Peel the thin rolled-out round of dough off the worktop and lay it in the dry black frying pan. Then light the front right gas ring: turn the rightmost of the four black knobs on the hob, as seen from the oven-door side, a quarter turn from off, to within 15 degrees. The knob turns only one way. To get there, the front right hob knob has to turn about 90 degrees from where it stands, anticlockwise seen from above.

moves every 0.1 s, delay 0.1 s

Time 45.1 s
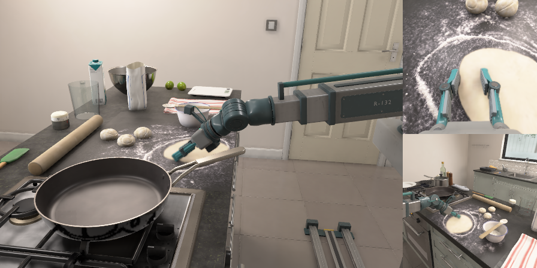C523 R484616489431566529538500593036e548575472

R502499505484500506497
R502499505482500507500
R502499505482500507494
R502499506482500507500
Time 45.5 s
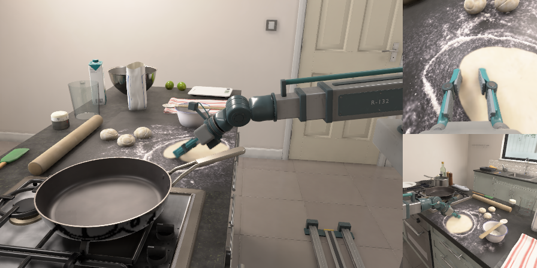C523 R484615490426565516537520591028e551574479

R502500506485500506492
R502501506488500505500
R502502505492500503495
R501502504497500501500
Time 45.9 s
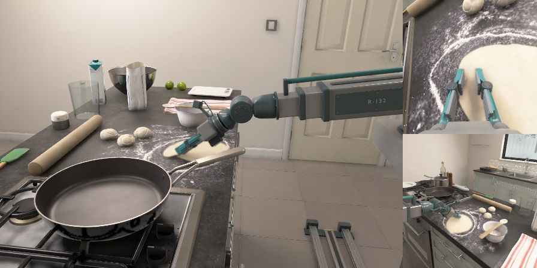C523 R485614492422562507535535587018e554576485

R500502502502500499513
R499502500505500497500
R498502497508500496526
R497503494511500495500
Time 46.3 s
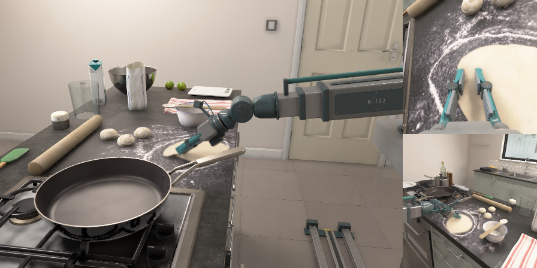C523 R485614492423563509536531588029e554575484

R496504491515500493500
R496504491517500493500
R496504491517500492500
R497505494517500493500
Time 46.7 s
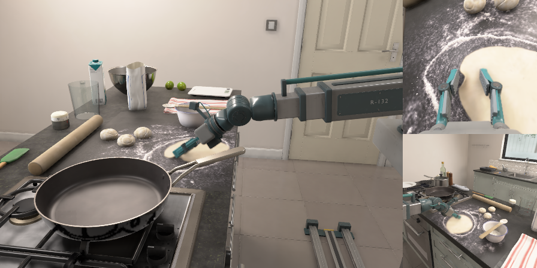C523 R484615489427566520537513592043e550575477

R497505496515500493491
R499504500511500495500
R501503503506500497478
R502502506
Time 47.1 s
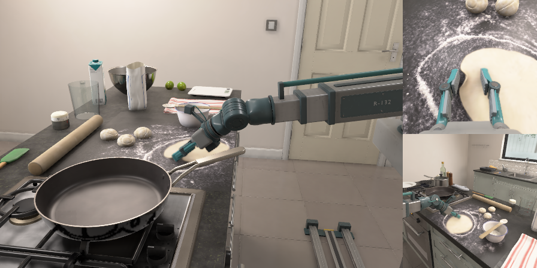C523 R484616489431566530537497593030e548575472

R503502507500500500482
R503502508
R503502508
R502501507498501500497
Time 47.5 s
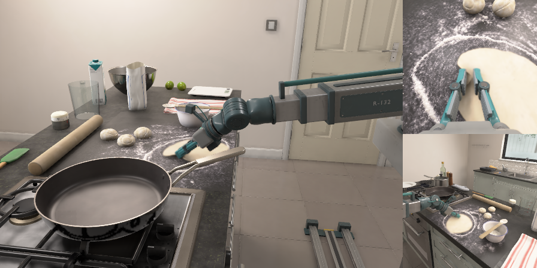C523 R485616491431566530537497593013e549575474

R502499505497501500493
R502499504498500500495
R502499504499500500500
R501499503
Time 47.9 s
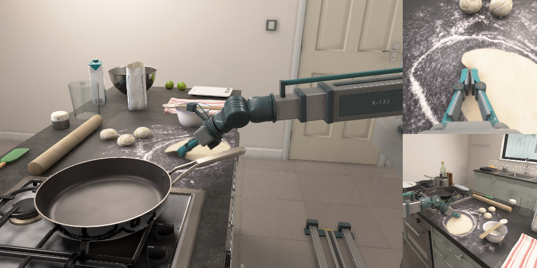C523 R485615492431566529538499593003e549574475

hold
R500498501
R500497501
R500495501
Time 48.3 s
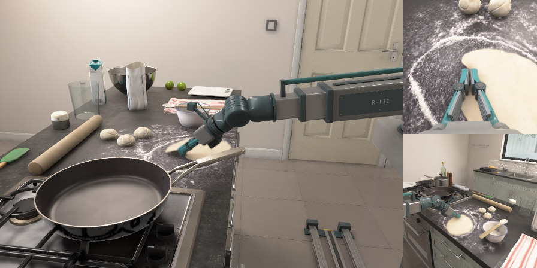C523 R485615493431566529538499593003e550574476

R500493501
R501491501
R501489502
R501487503
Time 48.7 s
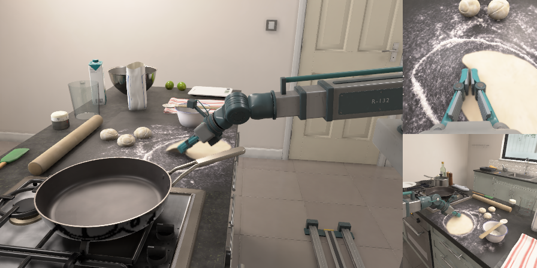C523 R486612493431567529538499593003e550572476

R501487503
R501491503
R501495501
hold
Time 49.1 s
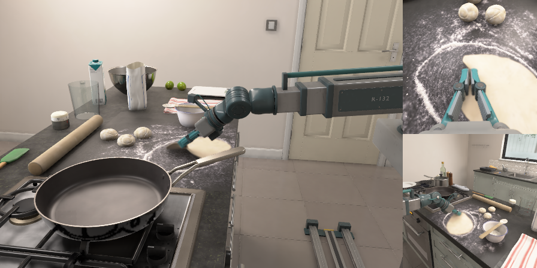C523 R486609494431566529538499593003e550569477

hold
R500500500
hold
R500496501
R501489502
R501480503
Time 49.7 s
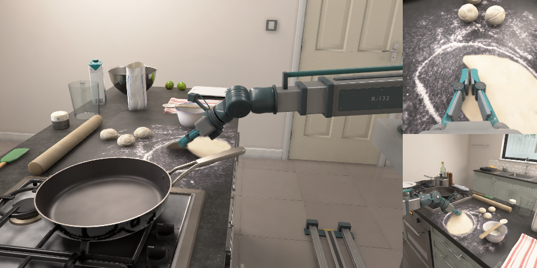C523 R486608494431566529538499593003e550568477

R502471504
R501465504
R501461503
R499457500499499500500
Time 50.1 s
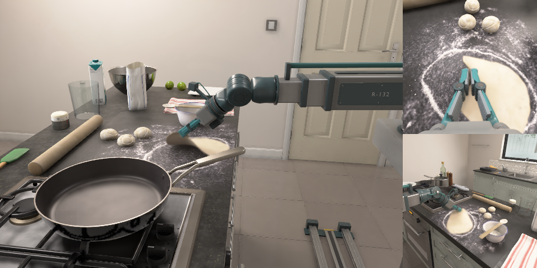C523 R487597495431567529538499593003e551559478

R497453496499498500500
R495449492
R493447489499497501500
R491446486498497501500
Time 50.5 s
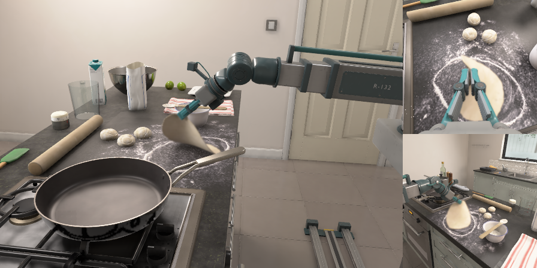C523 R485581494431567526536501593003e550546477

R489446483498496501500
R485448479497496500500
R481452473497495500500
R475458466496493500500
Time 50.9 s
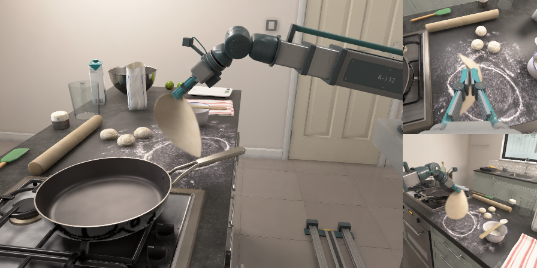C523 R481564487429568521532503595003e546531475

R469464458495491500500
R464470453495490500500
R461476449494490501500
R460483448495491501500
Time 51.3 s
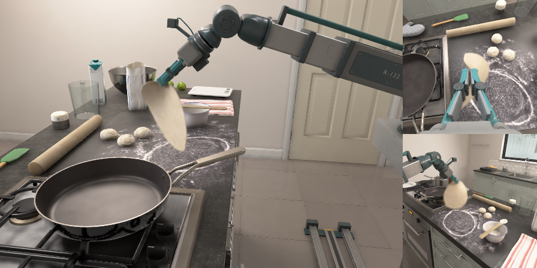C523 R470553473428568510522509597003e535521468

R461490449495492501500
R464496452496493500500
R467501456497494500500
R470504461497496500500
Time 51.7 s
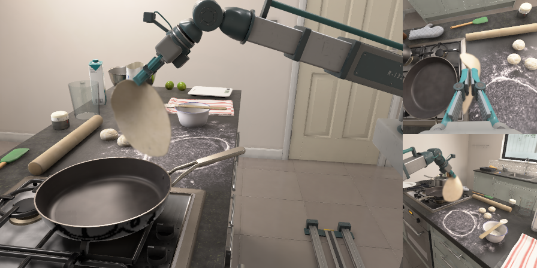C523 R458551456427569501514513598003e523519458

R474505466498497500500
R479505472498498500500
R485503479499498500500
R490502486
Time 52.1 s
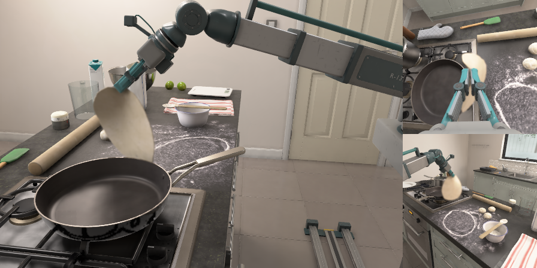C523 R450552446427569498511515598003e516520451

hold
hold
hold
hold
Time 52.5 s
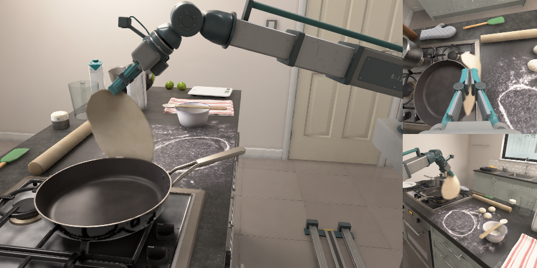C523 R449553444427569497510515598003e514520450

hold
hold
hold
hold
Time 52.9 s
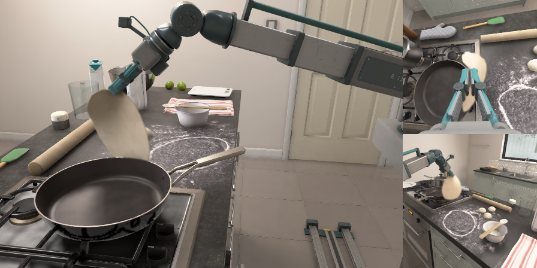C523 R449553444427569497510515598003e514520450

hold
hold
hold
hold
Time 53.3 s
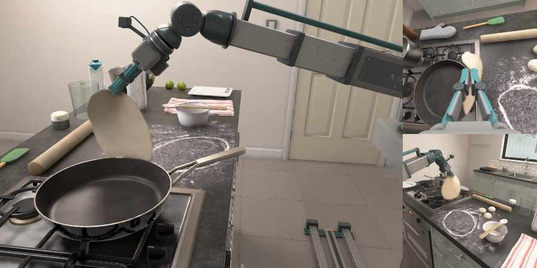C523 R449553445427569497510515598003e514520450

R499504494500500500495
R499508487
R498514477
R497518470
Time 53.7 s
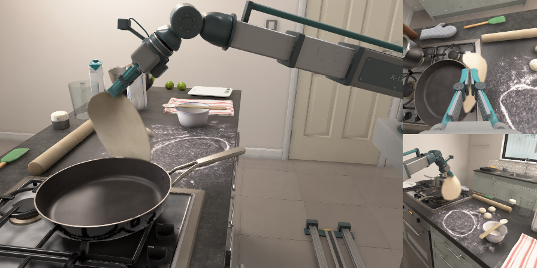C523 R449555441427569497510515598001e514522447

R496522464
R496525460
R496526458499499500500
R496527457
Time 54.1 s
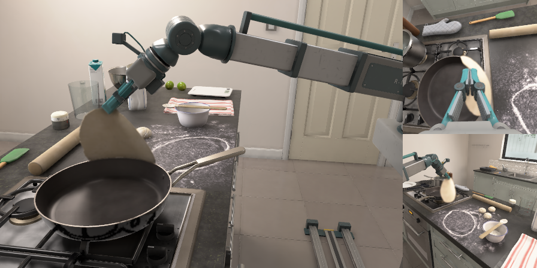C523 R447563429427569497510515598000e513529437

R496526457
R496527458500500500500
R496528459
R496530462
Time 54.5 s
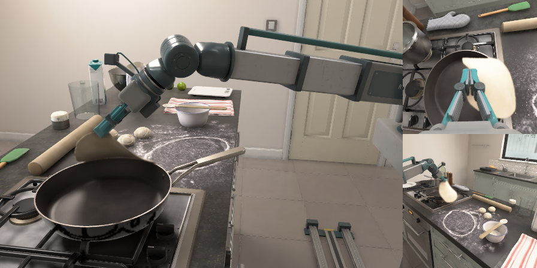C523 R446571415427568496510516598000e511536425

R496532464
R496532466
R497532467
R497531468
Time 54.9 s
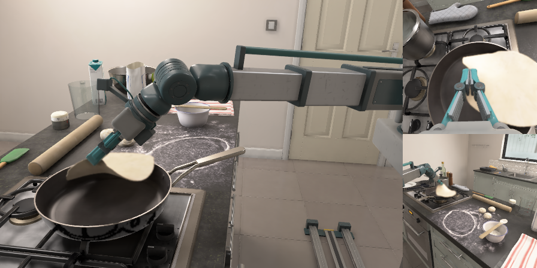C523 R445582404427568496510516598000e510545415

R497530468
R497529469
R497528472
R497526476
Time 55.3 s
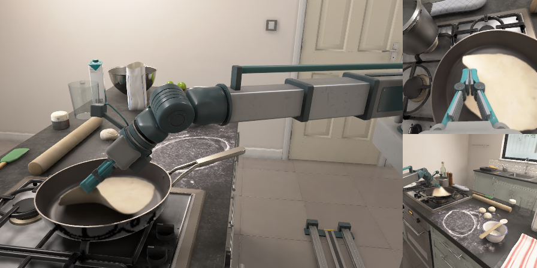C523 R444592393427568496510516598000e508554405

R498524482
R499522486
R499518491
R500514494500500500517
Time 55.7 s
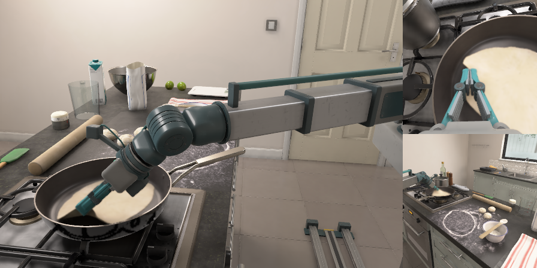C523 R443599388427568496510516598000e507560401

hold
R500503498500500500525
R500498500
R499496500
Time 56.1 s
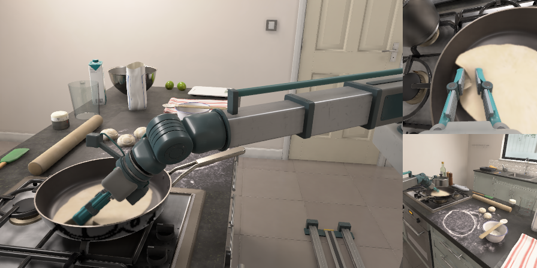C523 R443601387427568496510516598028e507562400

R500492500503500500500
R500488500506500499500
R500485501512500499500
R500484502516500498500
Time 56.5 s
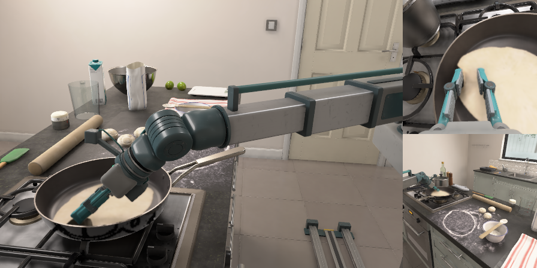C523 R443598387428569500510510599028e507559398

R500484503520500498500
R500485503521500498500
R500488503519500498500
R500491502515500498500
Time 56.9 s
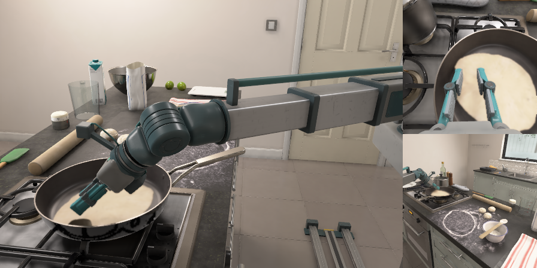C523 R443593388429569515510488599028e506555391

R500495501509500499500
hold
hold
hold
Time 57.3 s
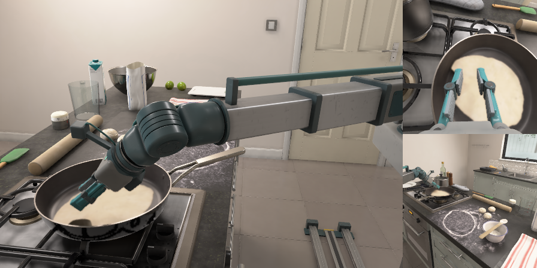C523 R443592388430568521509480598028e505554388

R508497499500503501500
R517494498500505501500
R528491497500510502500
R535490497500514503500
R539492496499519505500
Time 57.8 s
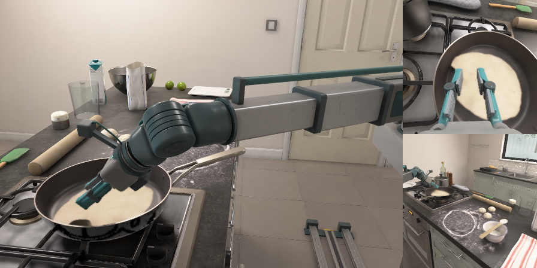C523 R449590388430567525516480597028e512552385

R542493495499522506500
R543495495499524506500
R543495495499525506500
R543495495499525506500
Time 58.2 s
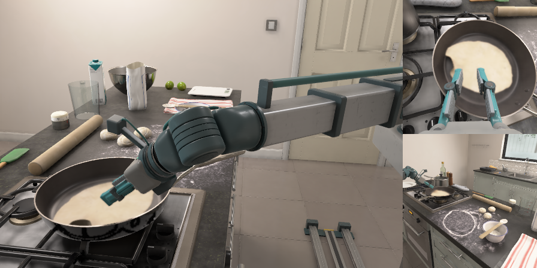C523 R463587387434563541540483590028e522553376

R543495496499525506500
R543496495499525506500
R542497496499525506503
R538504496499525506500
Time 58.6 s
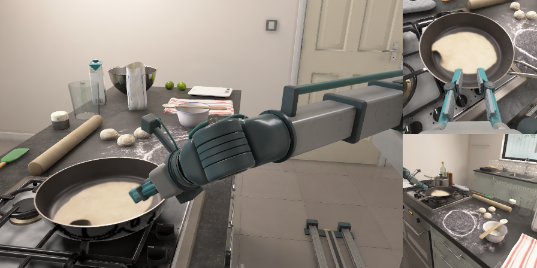C523 R477586385444560557565488575028e529553367

R532513497500524506511
R523528497500524505500
R515539498499524505508
R508543499499522505500
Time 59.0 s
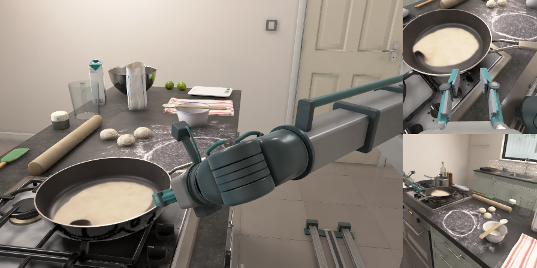C523 R487591384458556571583494555041e530560359

R504542500499519504503
R502533500499515503500
R501525500499511502500
R501515500
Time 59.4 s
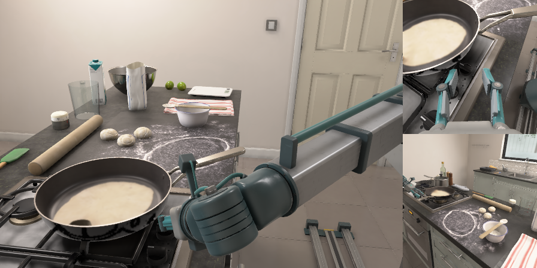C523 R489604384471556578593499536047e524571356

hold
hold
hold
hold
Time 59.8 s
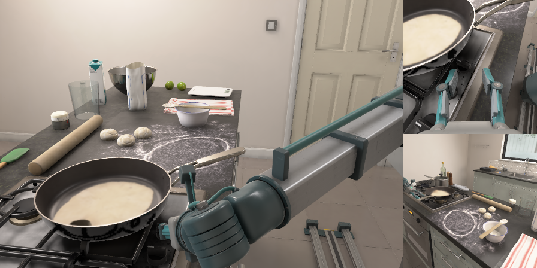C523 R489607384473556579595500533047e523573355

R495503504
R490506508
R486510512
R484511513
R487510513
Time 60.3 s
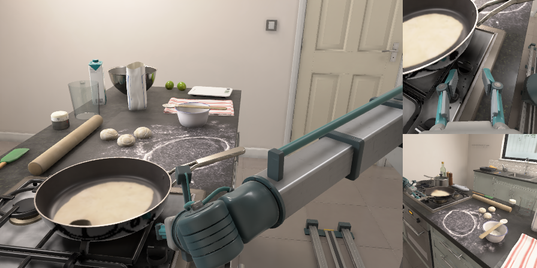C523 R486609387473556578595500533047e520575358

R490509512
R493509511
R495509511
R496508511
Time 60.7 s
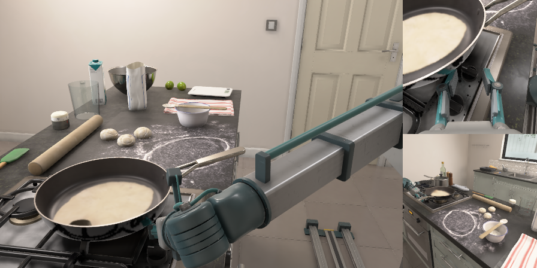C523 R482612390473556578594500533047e517578361

R497507510
hold
hold
hold
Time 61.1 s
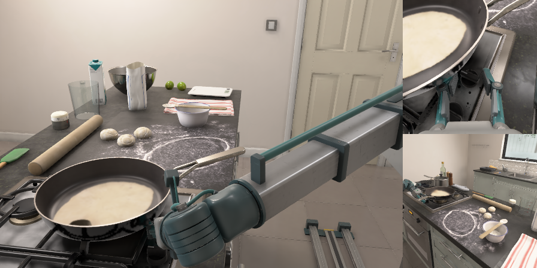C523 R481614393473556579595500533047e517579364

R500500500500500501484
hold
hold
hold
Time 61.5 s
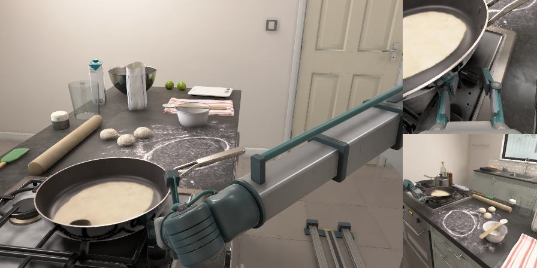C523 R481614393473556578594500533037e517580364

R500500500
hold
hold
R500500500500500500490
hold
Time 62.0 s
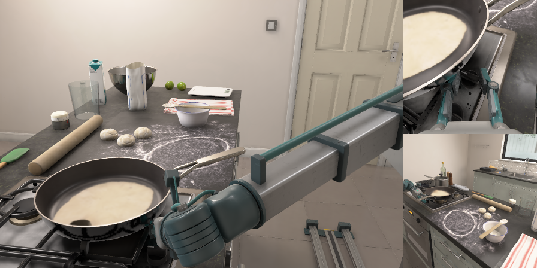C523 R481614393473556578594500533037e517580364

hold
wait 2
R500500500500495500500
R500500500500491500500
R501500500500483500500
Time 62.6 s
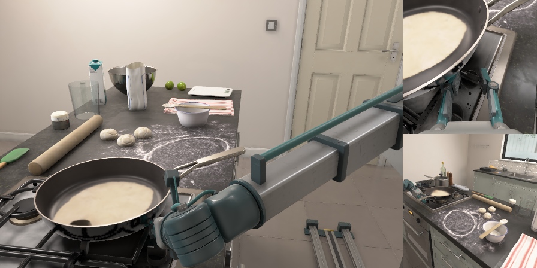C523 R481614393471556578594500534037e518580364

R501500500500479500500
R501500500500475500500
R501500501500475500500
R501500501500474500500
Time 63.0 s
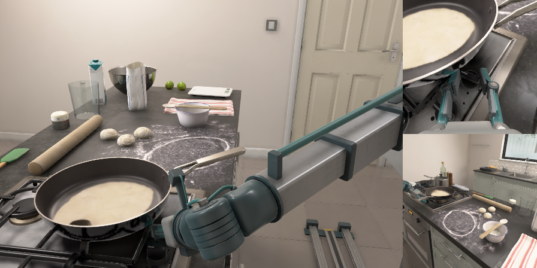C523 R482614394454556570584500555037e529579370

R501500501500474500500
R501500501500474500500
R501500501500474500500
R501500501499475500500
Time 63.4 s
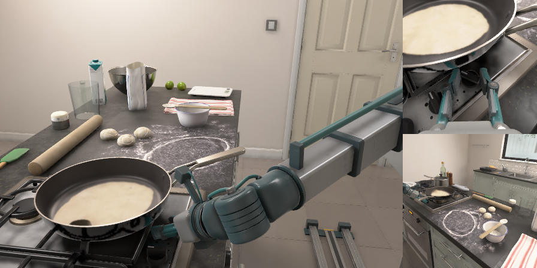C523 R482614394437556554565500576037e539579379

R500500501499475500500
R500500501500475500500
R500500501500474500500
R500500501500474501500
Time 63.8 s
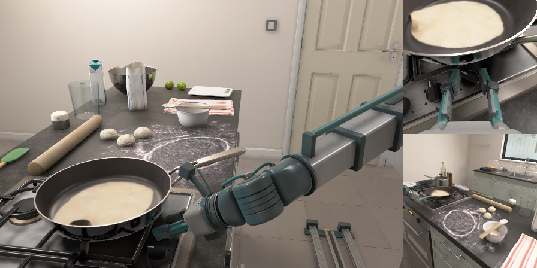C523 R482614394425556534541500591037e546579391

R500500501500474501500
R500500501499475501500
R500500501499475500500
R500500501499475500500
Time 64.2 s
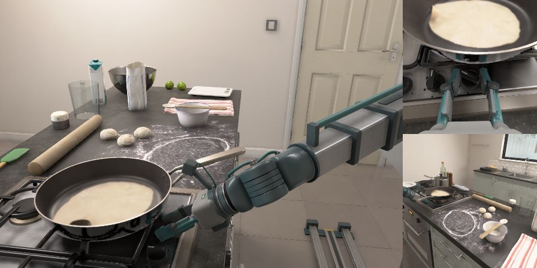C523 R482614394418556511513500599037e550578403

R500500501499475500500
R500500501499475500500
R500500501499475501500
R500500501499479501500
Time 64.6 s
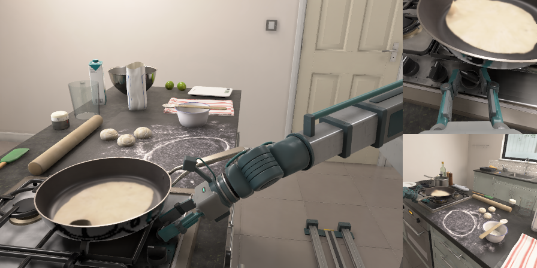C523 R482614395419557488485500599037e550578415

R500500501499484501500
hold
R500500500499495500500
hold
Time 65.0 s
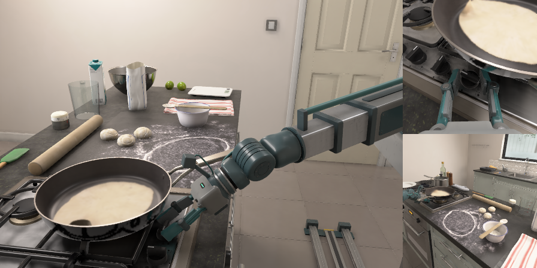C523 R482614395421556474469500595037e549578420

hold
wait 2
R500500500499499500513
hold
hold
